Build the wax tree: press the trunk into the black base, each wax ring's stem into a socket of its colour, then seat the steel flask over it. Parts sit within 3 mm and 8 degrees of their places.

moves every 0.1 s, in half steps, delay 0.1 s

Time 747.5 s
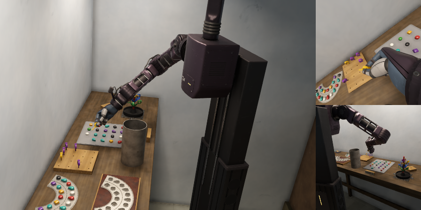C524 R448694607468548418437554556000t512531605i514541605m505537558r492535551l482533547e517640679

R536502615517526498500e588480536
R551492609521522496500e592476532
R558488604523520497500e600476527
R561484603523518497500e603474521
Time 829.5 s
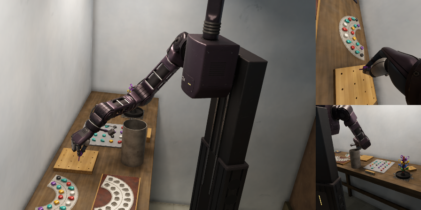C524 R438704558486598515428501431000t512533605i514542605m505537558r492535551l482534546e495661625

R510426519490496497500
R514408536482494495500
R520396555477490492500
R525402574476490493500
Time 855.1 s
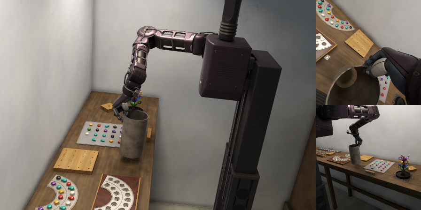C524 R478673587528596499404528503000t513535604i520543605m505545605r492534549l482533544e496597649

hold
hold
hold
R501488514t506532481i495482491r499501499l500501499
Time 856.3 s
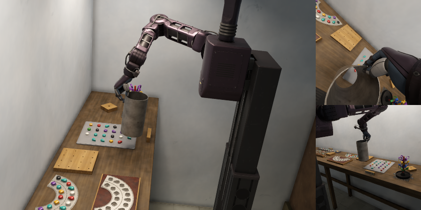C524 R476661618529596499404529503000t513535604i521543606m505545605r491536547l482535543e513587675

R494452612503498495500e580482570
R493450613e580486561
R495452614e580492554
R494450612e576498548
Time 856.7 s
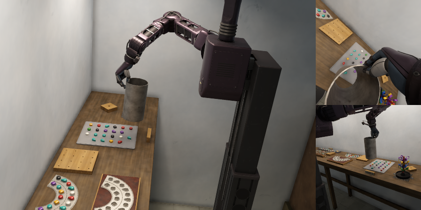C524 R475654637530595500405530503000t513535604i521543606m505545605r491536547l482535543e524585685

R494452612e569498537
R494450612502500497500e559502529
R495452614503500495500e553502523
R495454614e545502518
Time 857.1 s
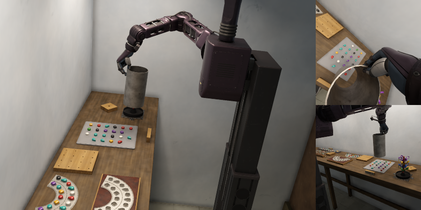C524 R474645662530595500405530503000t513535604i521543606m505545605r491536547l482535543e541586694

R495460614
R493466613502500497500
R493470613
R495478610503500495500
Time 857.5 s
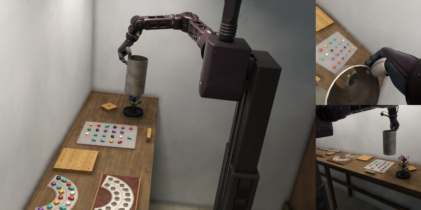C524 R472639685531595500405531503000t513535604i521543606m505545605r491536547l482535543e547587697

R496484605
R496490592
R496494576
R497494554502500497500
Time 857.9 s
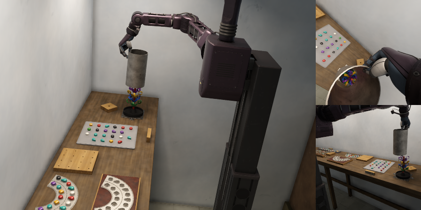C524 R471638704532595500405532503000t513535604i521543606m505545605r491536547l482535543e546588696

R499494534e483492493
Re487492495
R502492501
hold
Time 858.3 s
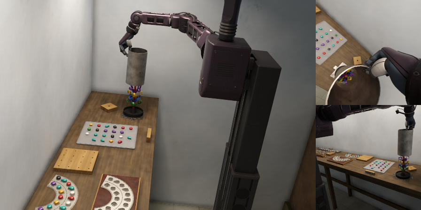C524 R471638709532595501405532503000t513535604i521543606m505545605r491536547l482535543e545587696

hold
R502494497500500496500
hold
R503492495
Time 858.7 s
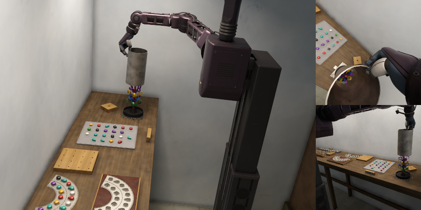C524 R471639709533594501406533503000t513535604i521543606m505545605r491536547l482535543e544587696

hold
R503492495500500496500
R505492496
hold
hold
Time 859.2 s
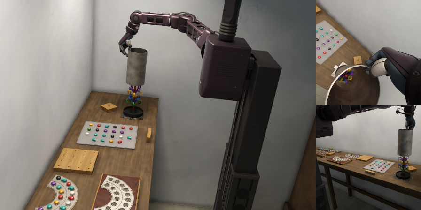C524 R471639709533594500406533503000t513535604i521543606m505545605r491536547l482535543e544587696

hold
hold
R504490493
hold
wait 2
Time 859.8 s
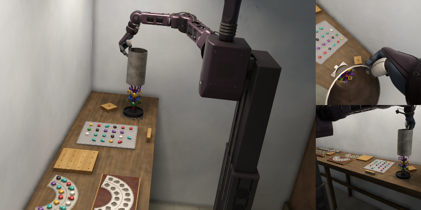C524 R471638709533594501406533503000t513535604i521543606m505545605r491536547l482535543e544587696

R503504495
R503516495500500496500
R503528495
R503536495
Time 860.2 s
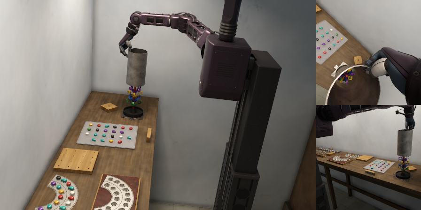C524 R471641708534594500406534503000t513535604i521543606m505545605r491536547l482535543e543588696

R503548495
R505558496
R505566496
R503572495e487518495
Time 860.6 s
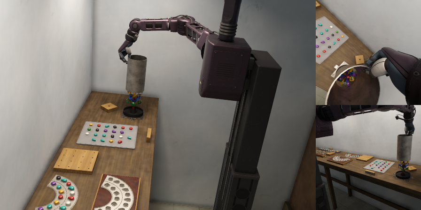C524 R471650708534594500406534503000t513535604i521543606m505545605r491536547l482535543e543591696

R503574495e482520492
R502576497e480524491
R504572498e480526491
R504564498e479524488
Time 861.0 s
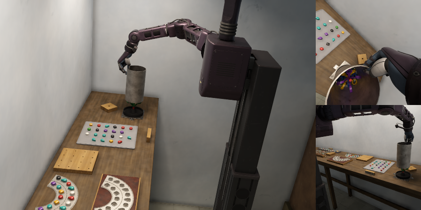C524 R471666708534594500406534503000t513535604i521543606m505545605r491536547l482535543e540595695

R504550498
R503532495
R503514495
hold
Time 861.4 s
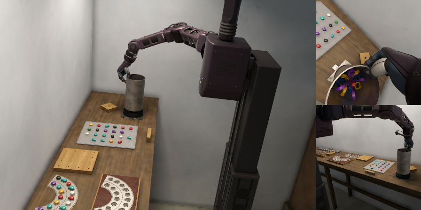C524 R471678709534594500406534503000t513535604i521543606m505545605r491536547l482535543e537600693

hold
hold
hold
hold
